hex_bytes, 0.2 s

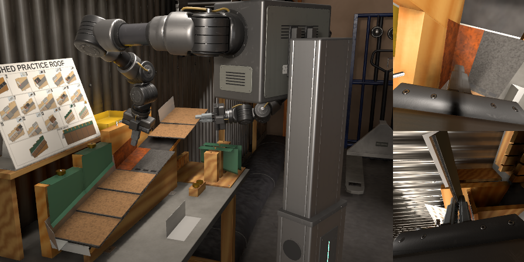R 4 370 1758, -100 8 2, 8 98 20, 6. L -239 401 1481, -25 92 30, 91 33 -26, 0. Base. Camera 652, 0 24 97, 100 1 0

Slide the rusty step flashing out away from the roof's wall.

800800800800800800FFC7FE87790F8057F77E6FFF800800800
